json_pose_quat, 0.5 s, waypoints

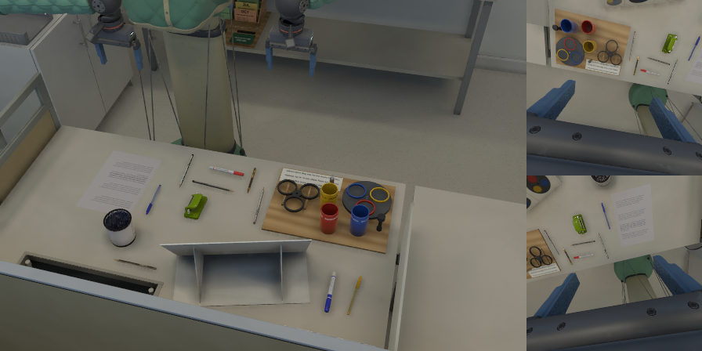R 631 119 543, 0 0 -100, 0 -100 0, 110. L 575 626 574, 0 0 -100, 0 -100 0, 110. Base. Camera 1851 952 1519, -65 -22 -72, -28 96 -3
{"right": {"position": [0.631, 0.119, 0.543], "rotation": [0.002, -1.000, -0.001, 0.000], "gripper": 0.110}, "left": {"position": [0.575, 0.626, 0.574], "rotation": [0.001, -1.000, 0.001, 0.000], "gripper": 0.110}, "base": [0.000, 0.000, 0.000]}

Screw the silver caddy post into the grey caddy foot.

{"right": {"rotation": [-0.001, -1.000, -0.001, 0.000]}, "left": {"rotation": [-0.003, -1.000, 0.000, 0.000]}, "base": [-0.007, 0.083, 0.071]}
